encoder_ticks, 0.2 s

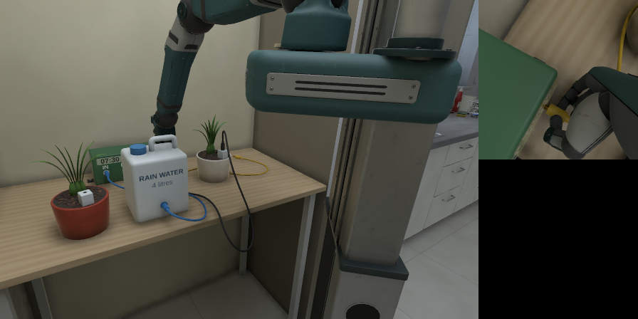R joints 37 87 68 8 113, 574 -349 37, 70 17 -69, -54 -51 -67, 1, tips 18 36 105, 18 59 107, 7 46 62. Torso joints 894. Base. Camera 86 575 466, 14 -92 -35, -98 -17 4
2464,3038,2819,2139,3338,1,18,36,105,18,59,107,7,46,62,894,0,0,2048

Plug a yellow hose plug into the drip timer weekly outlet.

2463,3044,2792,2156,3332,0,22,59,91,23,37,91,7,46,62,894,0,0,2048
